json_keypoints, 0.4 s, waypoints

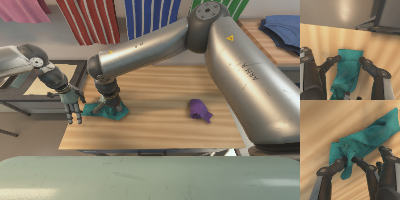R 414 195 857, 10 16 -98, 50 84 19, 3, tips 0 -15 145, 23 78 145, 0 6 146, -23 77 145. L 430 378 845, -2 0 -100, 100 4 -2, 45, tips 0 32 145, 23 -98 133, 0 -31 147, -23 -99 132. Base. Head 0 57. Camera 124 3 1390, 54 0 -84, 0 -100 0
{"right": {"points": [402.5, 175.6, 975.2, 408.6, 184.8, 855.2, 420.3, 204.4, 859.5], "thumb": [0.0, -14.8, 144.7], "index": [23.0, 77.8, 144.8], "middle": [0.0, 6.1, 146.2], "ring": [-23.0, 77.5, 145.2]}, "left": {"points": [432.1, 378.0, 965.1, 462.2, 379.2, 844.4, 397.0, 376.5, 845.8], "thumb": [0.0, 32.1, 144.9], "index": [23.0, -97.7, 133.4], "middle": [0.0, -30.8, 146.9], "ring": [-23.0, -99.1, 132.3]}, "base": [0.0, 0.0, 0.000], "head": [0.001, 1.002]}

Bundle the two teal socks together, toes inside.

{"right": {"points": [408.0, 181.9, 960.1, 416.0, 194.5, 840.6, 425.1, 211.9, 844.7], "thumb": [0.0, 14.8, 128.0], "index": [23.0, 78.4, 144.7], "middle": [0.0, -35.8, 113.5], "ring": [-23.0, 77.9, 144.9]}, "left": {"points": [432.0, 378.3, 965.1, 462.5, 379.5, 844.5, 396.6, 376.8, 845.8], "thumb": [0.0, 32.6, 145.0], "index": [23.0, -102.3, 128.6], "middle": [0.0, -31.2, 147.1], "ring": [-23.0, -102.4, 129.0]}, "base": [0.0, -0.1, 0.000], "head": [0.001, 1.000]}
